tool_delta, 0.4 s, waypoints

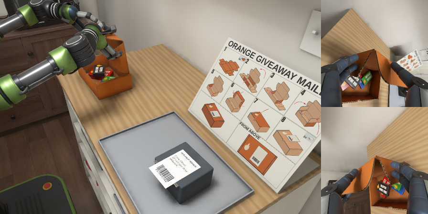R -173 413 919, 38 53 76, 33 69 -64, 74, tips 0 -46 146, 12 44 147, -12 46 146. L -270 415 1065, 85 53 6, 47 -69 -55, 74, tips 0 46 146, 12 -45 147, -12 -46 146. Base. Camera 624, 0 62 79, 100 -1 0

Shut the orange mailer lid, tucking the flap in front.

R463511492498498471498t500500500i500499500m500498500 L463489492503498530498t500500500i500501500m500501501 B500500500
